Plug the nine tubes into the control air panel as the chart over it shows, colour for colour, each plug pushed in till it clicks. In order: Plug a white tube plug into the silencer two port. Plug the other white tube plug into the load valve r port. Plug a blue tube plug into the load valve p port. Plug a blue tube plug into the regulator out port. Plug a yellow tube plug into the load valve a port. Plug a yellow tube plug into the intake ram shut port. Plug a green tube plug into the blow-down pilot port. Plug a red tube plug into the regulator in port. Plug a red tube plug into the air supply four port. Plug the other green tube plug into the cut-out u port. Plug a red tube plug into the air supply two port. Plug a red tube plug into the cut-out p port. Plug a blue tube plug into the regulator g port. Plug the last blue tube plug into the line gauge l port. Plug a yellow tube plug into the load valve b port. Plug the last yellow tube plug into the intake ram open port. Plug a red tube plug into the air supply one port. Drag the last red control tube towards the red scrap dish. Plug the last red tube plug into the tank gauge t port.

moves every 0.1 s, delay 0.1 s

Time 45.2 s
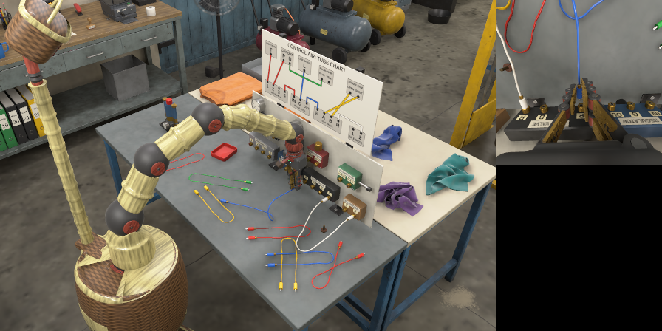C538 R547824634508599506437500577011e463705578

hold
hold
hold
R499498500
R501497502
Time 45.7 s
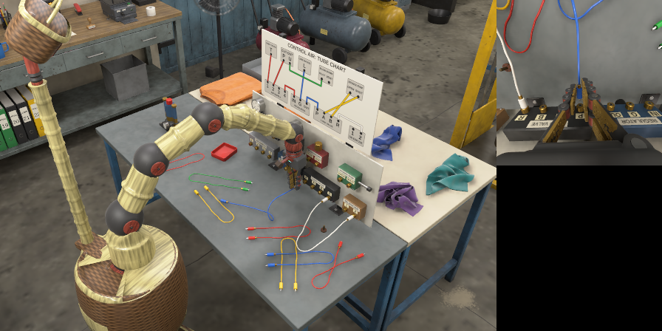C538 R547824634508599506437500577011e463705579

R503497503
R503497504
R503498504
R503497504
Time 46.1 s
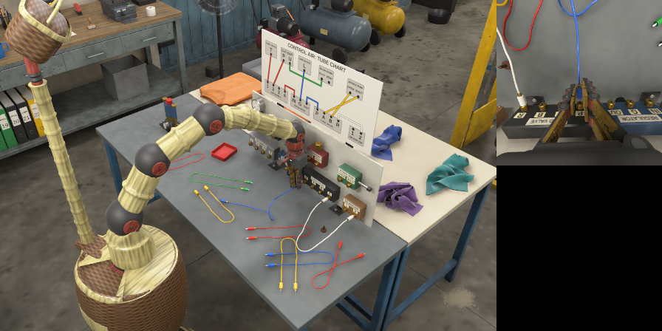C538 R549824636508599506437500577011e464707580

R504497503
R504497503
R504497504
R505497504
